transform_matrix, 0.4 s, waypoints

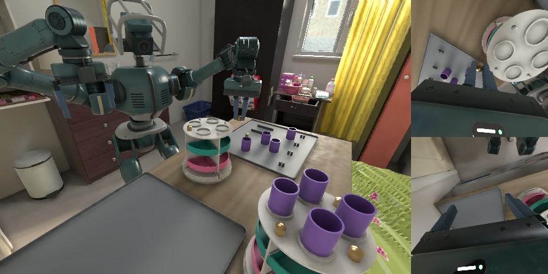R 369 -261 1068, 0 0 -100, -26 96 0, 110. L 553 153 1017, 0 0 -100, -81 -59 0, 15. Base. Camera 970 -287 1240, -72 52 -46, 57 82 2
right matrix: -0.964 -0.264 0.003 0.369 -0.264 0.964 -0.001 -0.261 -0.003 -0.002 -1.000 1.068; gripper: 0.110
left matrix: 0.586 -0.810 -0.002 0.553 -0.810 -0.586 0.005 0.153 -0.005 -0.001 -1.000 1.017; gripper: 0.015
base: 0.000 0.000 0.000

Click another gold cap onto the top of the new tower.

right matrix: -0.965 -0.264 0.003 0.370 -0.264 0.965 -0.001 -0.261 -0.002 -0.001 -1.000 1.068
left matrix: 0.586 -0.810 -0.001 0.562 -0.810 -0.586 0.004 0.067 -0.004 -0.001 -1.000 1.016; gripper: 0.000
